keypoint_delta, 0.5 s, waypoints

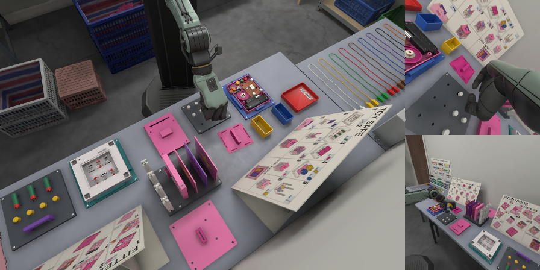R 36 708 443, -17 98 -12, 58 0 -82, 7, tips 22 38 129, 24 75 130, 8 52 90, -13 48 80. Base. Camera 770, 1 89 45, 100 -1 0

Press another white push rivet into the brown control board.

R479501486542506523535506530t500500499i500500500m500500500r500500500 B500500500
